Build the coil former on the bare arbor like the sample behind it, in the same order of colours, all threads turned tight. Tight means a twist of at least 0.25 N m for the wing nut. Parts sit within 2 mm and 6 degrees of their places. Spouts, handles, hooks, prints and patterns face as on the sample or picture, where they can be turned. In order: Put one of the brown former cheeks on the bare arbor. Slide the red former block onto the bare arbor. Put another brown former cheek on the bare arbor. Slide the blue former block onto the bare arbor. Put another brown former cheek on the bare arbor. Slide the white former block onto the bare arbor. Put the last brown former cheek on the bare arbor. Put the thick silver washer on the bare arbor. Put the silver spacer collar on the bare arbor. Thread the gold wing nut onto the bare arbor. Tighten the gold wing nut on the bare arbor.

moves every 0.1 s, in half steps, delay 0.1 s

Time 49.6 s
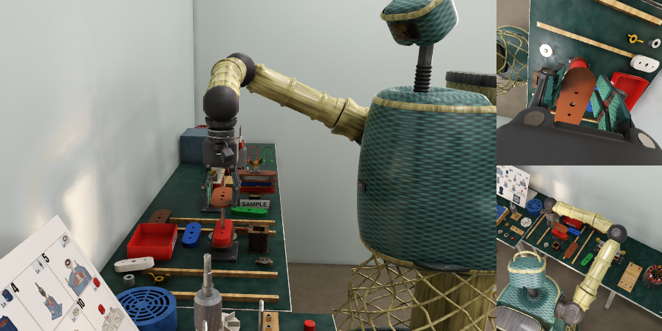C516 R484590495500600500400500502056e489520615

R500510498
R500510498
R500510500
R500508500
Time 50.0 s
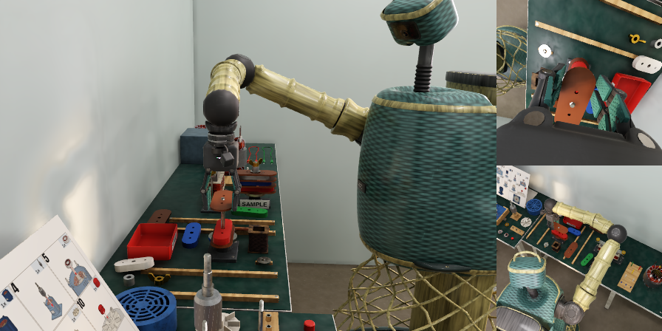C516 R485592495500600500400500502056e489521615

R500508500
R500508500
R500508500
R500506500
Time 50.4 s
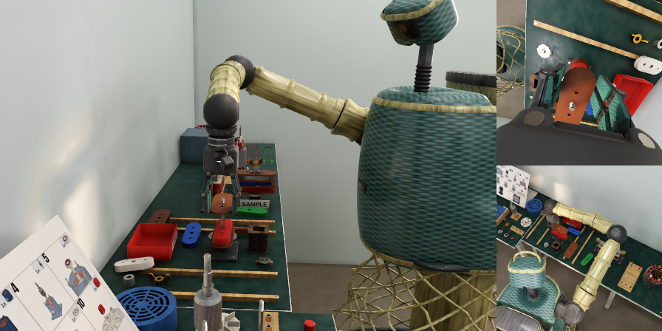C516 R485595495500600500400500502056e488522615

hold
hold
hold
R500508500
R500518500
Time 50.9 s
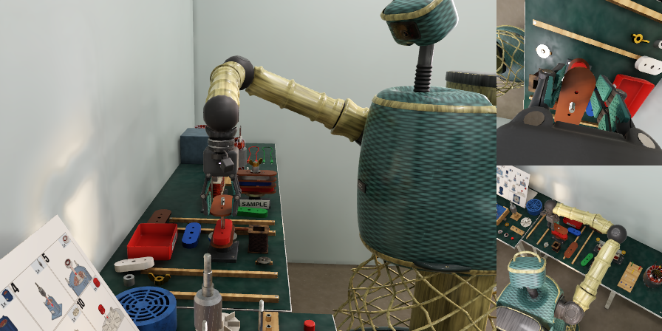C516 R484595495500600500400500502056e488522615

R500524500
R502526500
R502532500
R500538498
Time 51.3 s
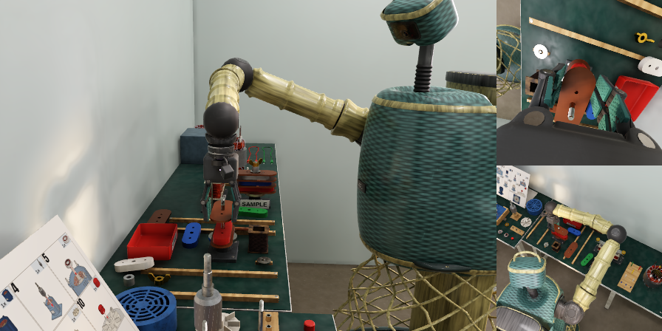C516 R484600495500600500400500502056e487524615

R500542498
R502538500
R502528500
R500518500
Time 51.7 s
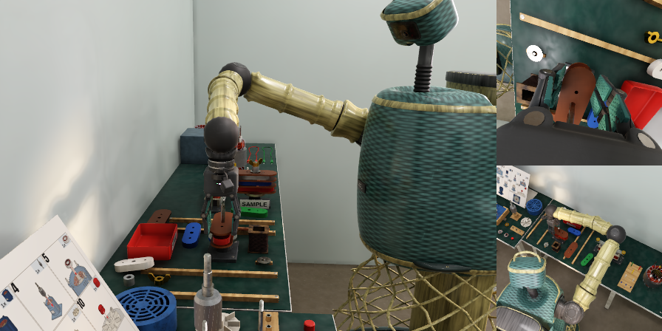C516 R485609495500600500400500502056e486528614

hold
hold
hold
R500500500500502500511
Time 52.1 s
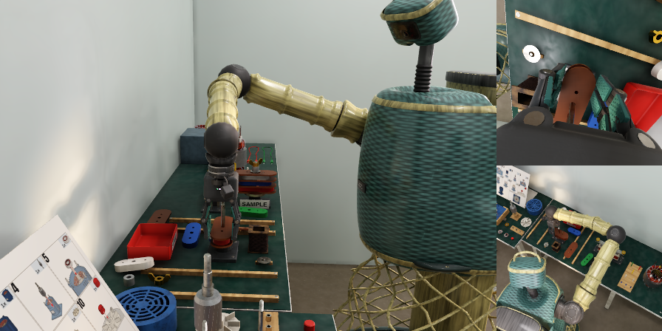C516 R484611495500600500400500502056e486529614

hold
hold
hold
R500494500
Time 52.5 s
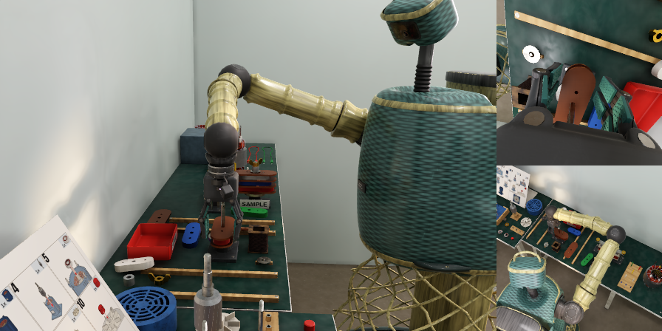C516 R484611495500600500400500503067e486529614

R500482500
R502462500502500500500
R502438500
R498420502502500502500e514464504
